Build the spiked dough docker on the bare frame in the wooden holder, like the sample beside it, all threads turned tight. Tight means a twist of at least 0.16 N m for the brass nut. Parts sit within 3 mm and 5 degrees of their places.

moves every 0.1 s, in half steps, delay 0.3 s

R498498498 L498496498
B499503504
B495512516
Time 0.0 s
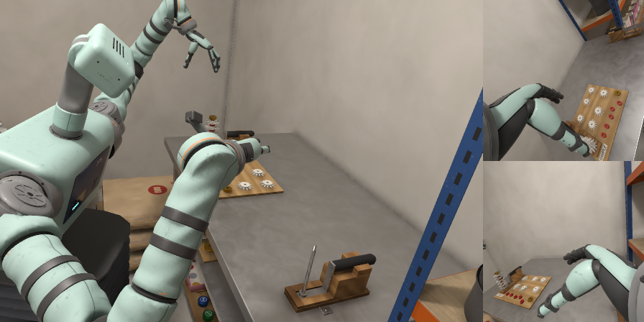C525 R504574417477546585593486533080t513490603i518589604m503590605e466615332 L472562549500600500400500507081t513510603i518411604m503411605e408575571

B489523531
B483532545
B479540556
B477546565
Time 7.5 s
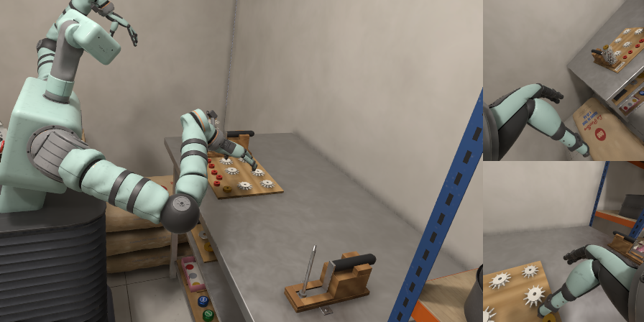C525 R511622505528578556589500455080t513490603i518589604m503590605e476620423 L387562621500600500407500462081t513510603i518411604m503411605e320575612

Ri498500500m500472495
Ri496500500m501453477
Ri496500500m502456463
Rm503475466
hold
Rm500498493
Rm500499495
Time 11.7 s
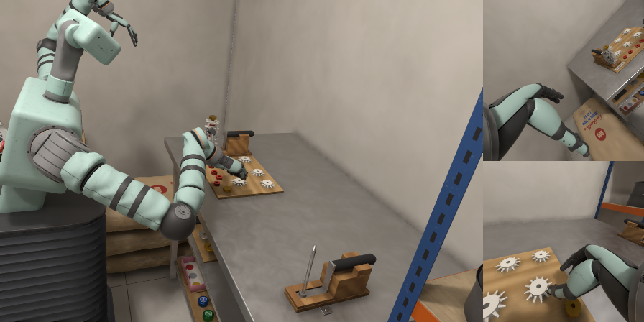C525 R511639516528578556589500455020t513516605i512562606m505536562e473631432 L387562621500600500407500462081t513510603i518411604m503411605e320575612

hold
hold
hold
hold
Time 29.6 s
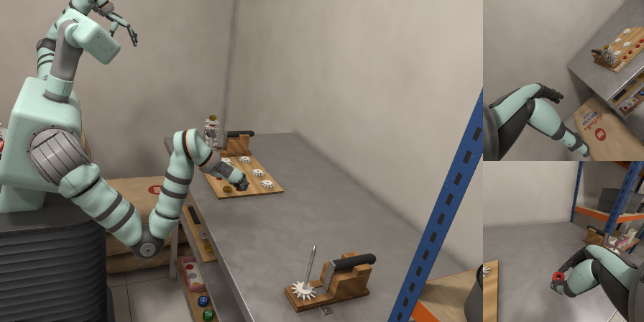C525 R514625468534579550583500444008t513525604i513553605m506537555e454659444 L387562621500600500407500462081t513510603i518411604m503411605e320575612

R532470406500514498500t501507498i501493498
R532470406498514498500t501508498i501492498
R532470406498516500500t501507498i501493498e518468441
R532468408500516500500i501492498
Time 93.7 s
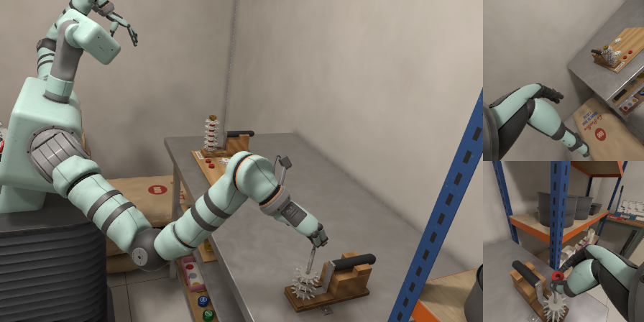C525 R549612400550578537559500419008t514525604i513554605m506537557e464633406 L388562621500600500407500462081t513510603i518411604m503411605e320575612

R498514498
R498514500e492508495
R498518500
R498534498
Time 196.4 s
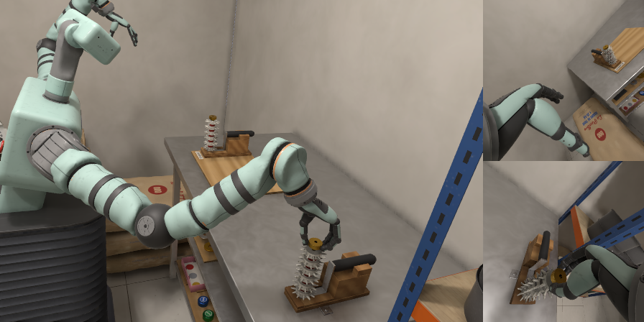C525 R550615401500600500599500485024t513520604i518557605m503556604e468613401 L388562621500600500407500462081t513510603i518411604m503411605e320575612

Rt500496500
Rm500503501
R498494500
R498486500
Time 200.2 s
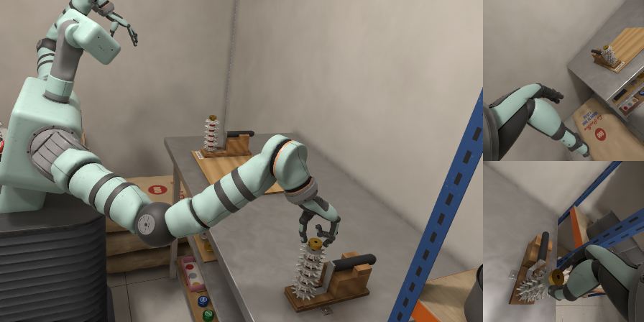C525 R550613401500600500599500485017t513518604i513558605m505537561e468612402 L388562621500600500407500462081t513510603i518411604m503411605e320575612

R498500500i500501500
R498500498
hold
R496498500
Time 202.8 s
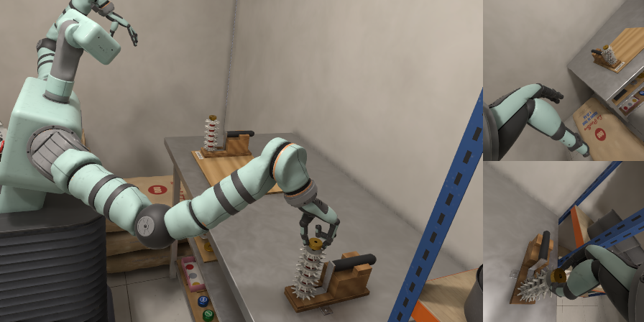C525 R550614401500600500599500485013t513521604i513557605m505537555e468613401 L388562621500600500407500462081t513510603i518411604m503411605e320575612

Rm500500498
hold
hold
Rm500501499
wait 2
Ri501492498m500500501
Rt500499500i500502500m500499502
Rt499495500i500505500
Rt495496500i504504500m500500502
Rt489499500i510500500m500500502
Rt485505500i514495500m500500502
Rt487508500i512493500m500500502
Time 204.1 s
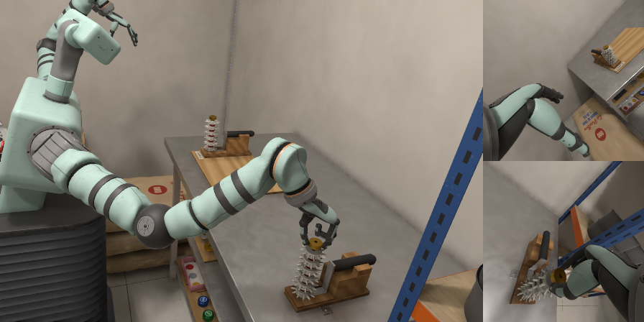C525 R550614401500600500599500485017t512519604i513560605m505537555e468613401 L388562621500600500407500462081t513510603i518411604m503411605e320575612

Rt495509500i506492500
Rt503510500i498490499
Rt509512499i494488497m500500501
Rt510507500i494491498
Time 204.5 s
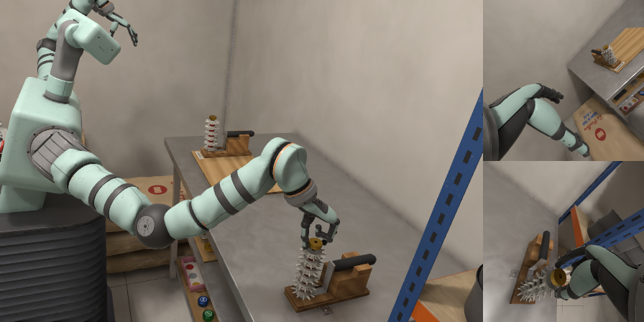C525 R550614401500600500599500485013t498521604i527557605m505537557e468613401 L388562621500600500407500462081t513510603i518411604m503411605e320575612

Ri495493498
Rt509505499i494494497m500500501
Rt510505498i494493497
Rt511506498i493493497
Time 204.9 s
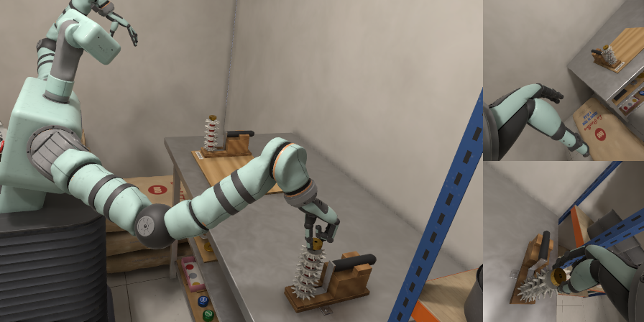C525 R550614401500600500599500485003t500528605i527551605m505537558e468613401 L388562621500600500407500462081t513510603i518411604m503411605e320575612

Rt511507497i493493497
Rt511508497i493493497
Rt510509497i494492497
Rt508510497i495491497
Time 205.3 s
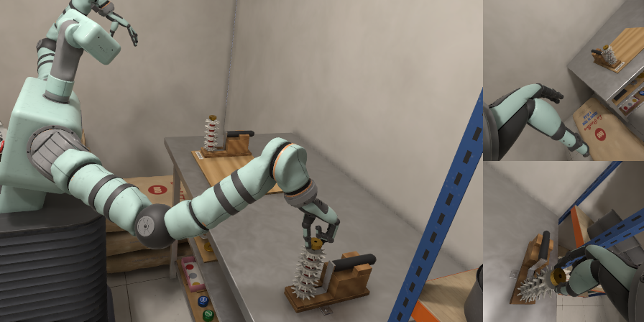C525 R550615401500600500599500485008t505524604i522553605m505537559e468613401 L388562621500600500407500462081t513510603i518411604m503411605e320575612

Rt504499500i496502500
Rt502497500i497504500
Rt501495500i498506500
Rt498496500i502504500
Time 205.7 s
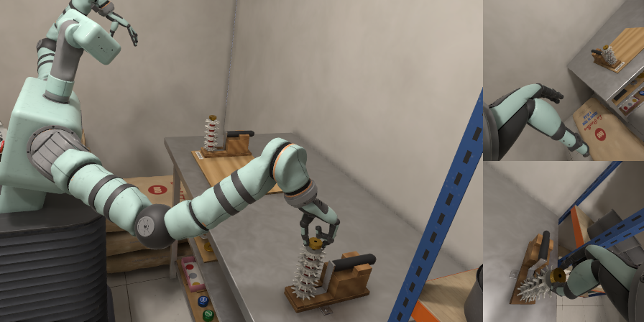C525 R550615401500600500599500485012t513522604i514556605m505537559e468613401 L388562621500600500407500462081t513510603i518411604m503411605e320575612

Rt491498500i508501500
Rt485503500i514496500
Rt484507500i515493500
Rt490509500i509492500
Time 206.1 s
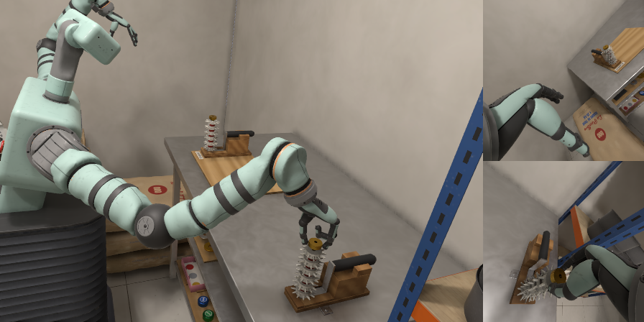C525 R550614401500600500599500485019t513518604i513561605m505537559e468613401 L388562621500600500407500462081t513510603i518411604m503411605e320575612

Rt499510499i502491499
Rt507512499i495489498
Rt509511499i493489497
Rt509505500i495493498
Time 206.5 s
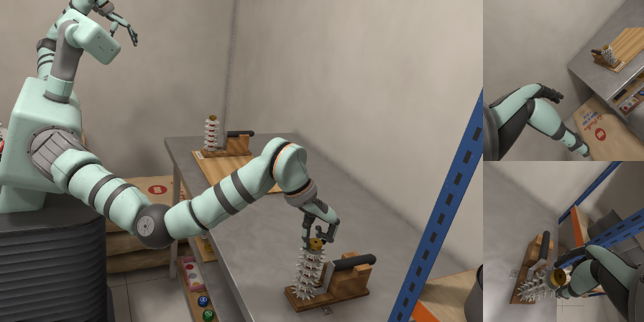C525 R550614401500600500599500485011t497522605i528556605m505537559e468613401 L388562621500600500407500462081t513510603i518411604m503411605e320575612

Ri495494498
Rt509504499i494494498
Rt510505498i493494497
Rt511506498i493494497
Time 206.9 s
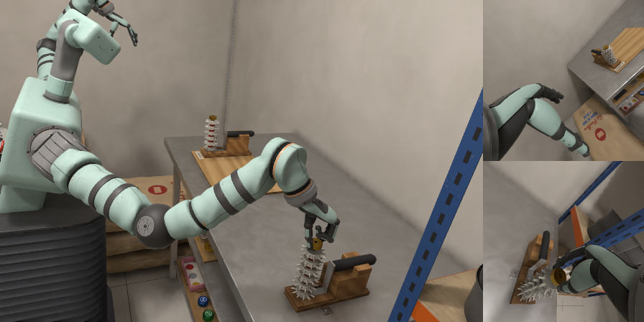C525 R550614401500600500599500485003t501528604i526550605m505537559e468613401 L388562621500600500407500462081t513510603i518411604m503411605e320575612

Rt512507498i493493497
Rt511508497i493493497
Rt510509497
Rt508510497
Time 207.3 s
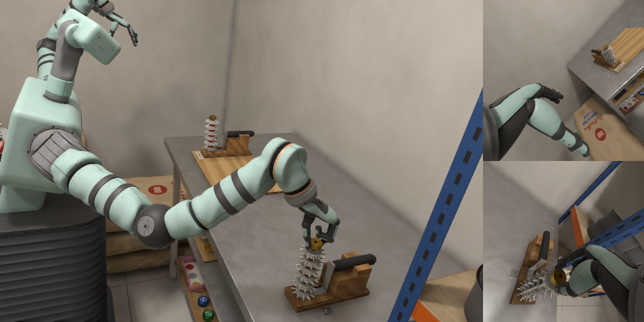C525 R550615401500600500599500485009t505524604i520554605m505537559e468613401 L388562621500600500407500462081t513510603i518411604m503411605e320575612

Rt503498500i497503500
Rt502495500i498506500
Rt500495500i500506500
Rt494496500i505503500
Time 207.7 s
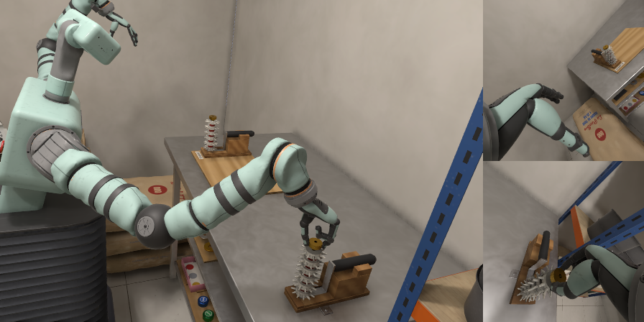C525 R550615401500600500599500485012t514522604i514556605m505537559e468613401 L388562621500600500407500462081t513510603i518411604m503411605e320575612

Rt487501500i512498500
Rt483506500i515494500
Rt487509500i512492500
Rt495509500i504492500
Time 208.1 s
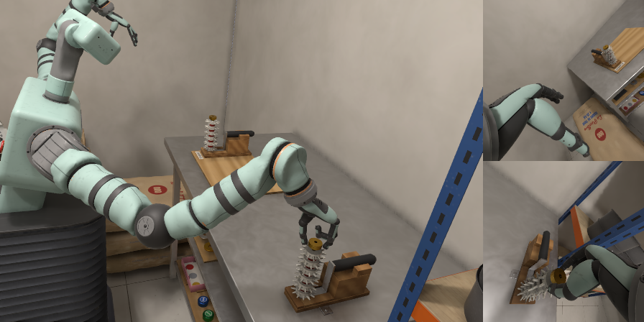C525 R550614401500600500599500485019t511517604i515562605m505537559e468613401 L388562621500600500407500462081t513510603i518411604m503411605e320575612

Rt504511499i497490498
Rt509512499i494488498
Rt510507499i495492498
Ri495493498
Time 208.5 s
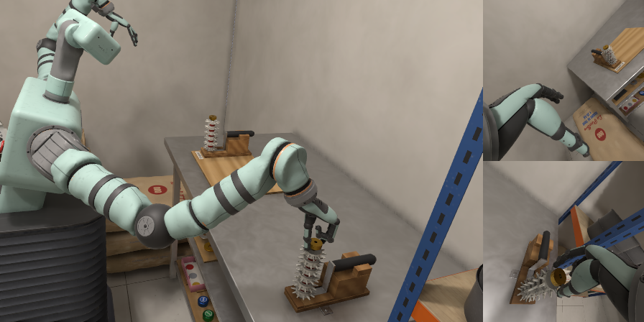C525 R550614401500600500599500485007t497525605i528553605m505537559e468613401 L388562621500600500407500462081t513510603i518411604m503411605e320575612

Rt509505499i494494497
Rt510505499i494494497
Rt511506498i493494497
Rt512507497i493493497
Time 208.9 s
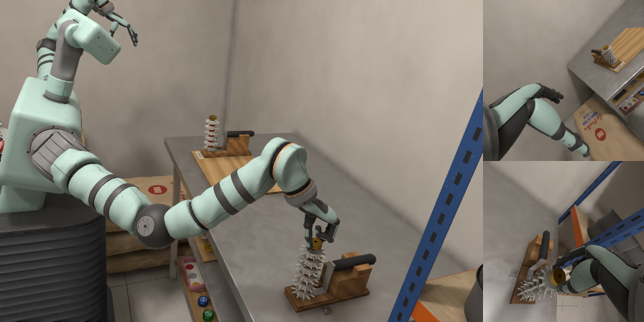C525 R550614401500600500599500485003t501528604i526551605m505537559e468613401 L388562621500600500407500462081t513510603i518411604m503411605e320575612

Rt512508497i493493497
Ri494492497
Rt509510497
Rt504499500i496502500
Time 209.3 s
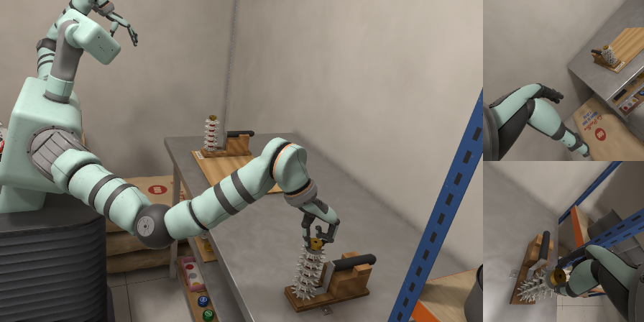C525 R550615401500600500599500485010t507523604i519555605m505537559e468613401 L388562621500600500407500462081t513510603i518411604m503411605e320575612

Rt503496500i498504500
Rt501495500i498505500
Rt497496500i503504500
Rt490499500i510501500
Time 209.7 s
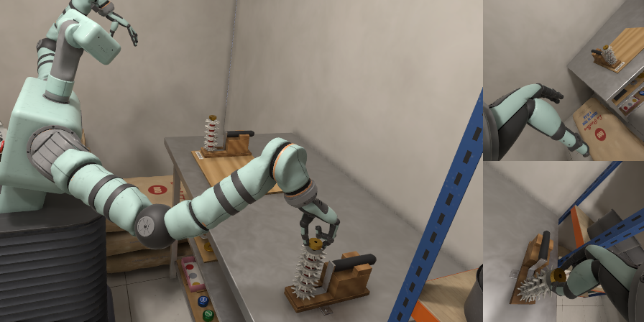C525 R550615401500600500599500485013t514521604i513557605m505537559e468613401 L388562621500600500407500462081t513510603i518411604m503411605e320575612

Rt484504500i515496500
Rt484508500i514493500
Rt491509500i507492500
Rt501510499i500490499
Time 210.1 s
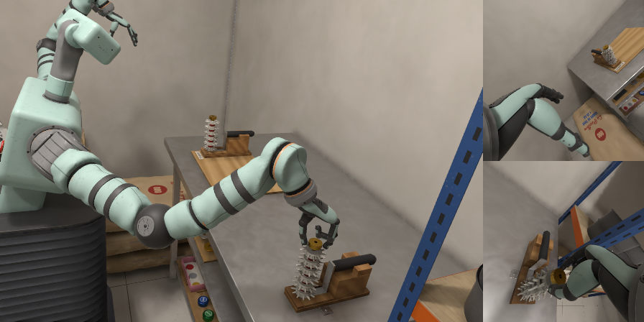C525 R550614401500600500599500485019t511517604i516562605m505537559e468613401 L388562621500600500407500462081t513510603i518411604m503411605e320575612

Rt508512499i494488498
Rt509511498i493489497
Rt509505500i495493498
Rt509505499i495493497
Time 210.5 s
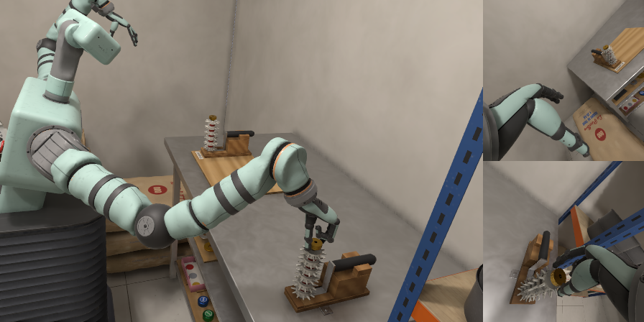C525 R550614401500600500599500485006t497526605i528553605m505537559e468613401 L388562621500600500407500462081t513510603i518411604m503411605e320575612

Rt510505499i494494497
Rt511505498i493494497
Rt511506498i492494497
Rt512507497i493493497
